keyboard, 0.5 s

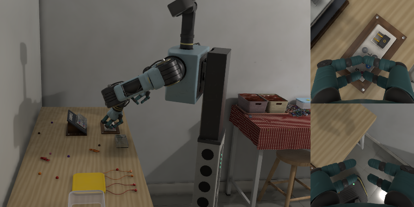R -74 682 2272, -32 91 28, 66 0 75, 21, tips 19 -19 109, 19 18 109, -19 18 109, -19 -18 109. L -209 748 1997, -30 91 28, 67 0 74, 0, tips 19 8 108, 19 -7 108, -19 -9 107, -19 9 107. Base. Camera 765, 2 29 96, 100 -6 0

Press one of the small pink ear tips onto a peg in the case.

L> r11 z17 thumb 0 12 1 index 0 -13 3 middle 0 -12 3 ring 0 12 3
